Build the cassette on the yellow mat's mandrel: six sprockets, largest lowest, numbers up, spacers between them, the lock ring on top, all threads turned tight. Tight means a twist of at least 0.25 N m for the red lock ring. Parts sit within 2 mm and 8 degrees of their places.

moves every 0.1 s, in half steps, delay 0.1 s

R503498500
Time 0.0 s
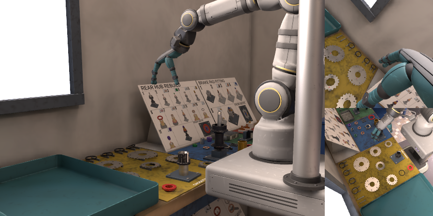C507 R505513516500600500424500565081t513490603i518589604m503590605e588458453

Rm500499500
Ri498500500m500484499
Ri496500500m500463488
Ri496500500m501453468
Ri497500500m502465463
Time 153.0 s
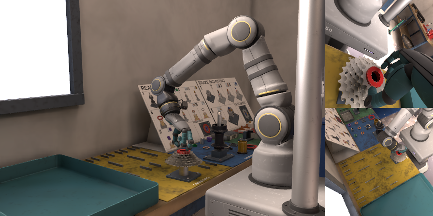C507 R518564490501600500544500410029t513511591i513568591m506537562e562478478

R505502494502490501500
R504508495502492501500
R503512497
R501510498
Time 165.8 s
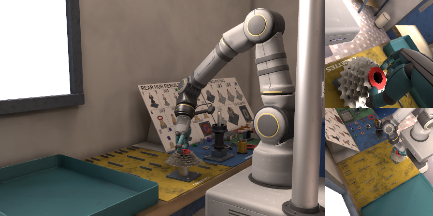C507 R518566489500600500462500407027t510512590i514565591m506538555e572474471

hold
hold
Rt500499500
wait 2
R501484498t501495503i499506503m500499504
R502464501t503495503i500507503m500499505
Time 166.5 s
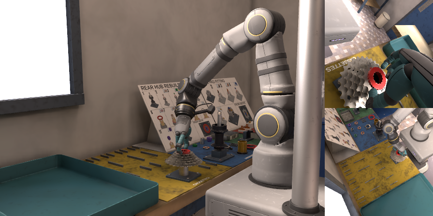C507 R518566489500600500462500407031t510510591i513568591m506538555e572474471

R500434510t502493507i500510508m500499506
R497410523t501497505i500501502
R490400546t500497505i500503506
R485402565t500499503m499500501
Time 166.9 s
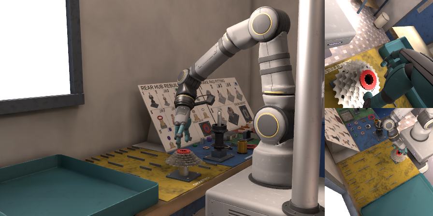C507 R518557490500600500462500407042t513503597i512578598m506536561e575474468

R483406580t500495506i500506507
R482412581t500495505i500502504m500500501
R485424571t503493504i501503502
R488442555t501492500i501506499
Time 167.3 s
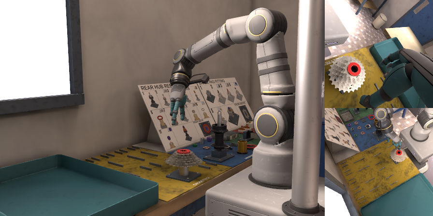C507 R515541502500600500462500407050t512498603i512583605m505536562e573474472

R495464535t500494499
hold
hold
hold
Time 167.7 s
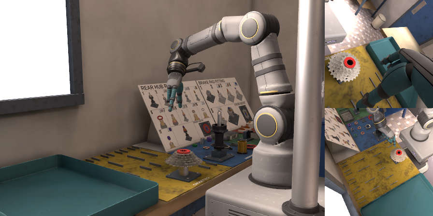C507 R513533510500600500462500407060t513490604i513589604m505536562e570475476

hold
hold
hold
hold
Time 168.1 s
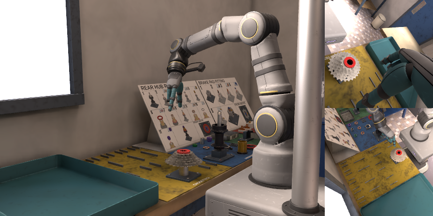C507 R513533510500600500462500407061t513490603i513589604m505536562e570476476

hold
hold
hold
hold
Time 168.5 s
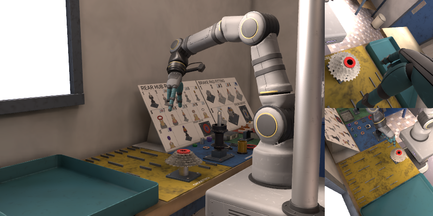C507 R513533510500600500462500407061t513490603i513589604m505536562e570476476

done
